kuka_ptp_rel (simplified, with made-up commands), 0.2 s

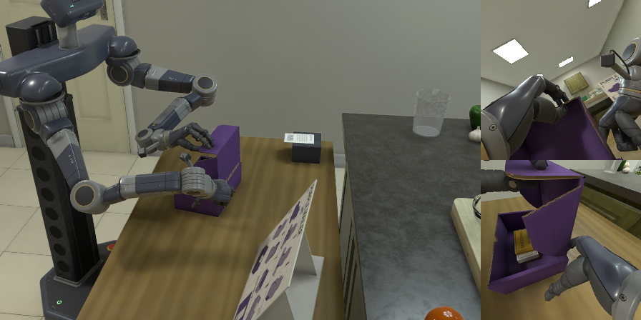R joints 24 57 -51 58 85 -82 -25, 547 -58 66, -40 30 -87, 59 81 0, 96, tips 15 -12 123, 24 106 124, 6 106 126, -10 40 66, -21 39 60. L joints 12 75 -116 107 -35 -107 109, 516 -5 225, 93 -3 -35, -36 -4 -93, 3, tips 16 -40 123, 26 -57 126, 7 -58 126, -10 -43 56, -22 -41 51. Torso joints 492. Base. Camera 1159 -1297 1008, -33 80 -50, 92 38 0

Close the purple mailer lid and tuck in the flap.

R: PTP_REL {A1 0.05, A2 0.04, A3 0.00, A4 0.20, A5 -0.01, A6 -0.06, A7 0.18}
L: PTP_REL {A1 0.75, A2 -1.59, A3 1.02, A4 0.84, A5 -0.76, A6 0.46, A7 -1.44}
L: GRIP(5.8)
L: SET_thumb({thumb_x 0.1, thumb_y 3.0, thumb_z -0.5})
L: SET_index({index_x -0.5, index_y -4.6, index_z -0.2})
L: SET_middle({middle_x 0.5, middle_y -3.1, middle_z -0.1})
SET_torso({t1 -0.9})
